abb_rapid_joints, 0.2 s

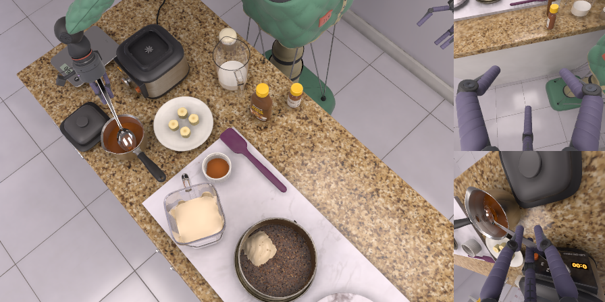R joints 109 28 23 57 34 57 126, -77 -805 99, 35 -12 -93, -91 -29 -31, 23. L joints 3 32 15 95 38 55 76, 507 19 198, -13 -77 -62, -94 -10 32, 102. Torso joints 362. Camera 685 -893 1223, -30 21 -93, 67 74 -5
T_ROB_R: MoveAbsJ [109.0,28.0,23.1,57.3,34.3,57.4,126.4], vmax, fine, tool0;
T_ROB_R: g_MoveTo 22.7;
T_ROB_L: MoveAbsJ [3.1,32.5,14.8,94.7,38.2,55.1,76.2], vmax, fine, tool0;
T_ROB_L: g_MoveTo 102.0;
Set_torso [361.9];

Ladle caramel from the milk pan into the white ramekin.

T_ROB_R: MoveAbsJ [108.2,28.9,23.3,57.1,33.7,55.9,126.9], vmax, fine, tool0;
T_ROB_R: g_MoveTo 0.2;
